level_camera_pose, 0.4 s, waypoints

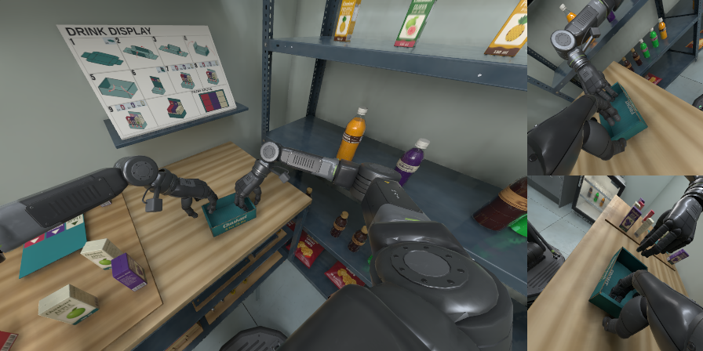R -47 519 423, 1 100 0, -87 1 -50, 29, tips 15 17 124, 24 61 125, 6 62 125, -10 40 66, -22 39 59. L -185 453 342, 0 100 -1, -87 0 -50, 31, tips 15 -24 124, 23 -70 125, 6 -69 125, -10 -41 65, -21 -39 60. Base. Head -34 40. Camera 549, 1 66 75, 100 -2 0
R488630356501600500413501450029t500500500i500500500m500500500r500500500l500500500 L454613336500600499413500450031t500500500i500500500m500500500r500500500l500500500 B500500500 E500500

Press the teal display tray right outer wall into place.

R489630356500600500414500449022t499501500i500492500m500492500 L454612336500600500413499450032
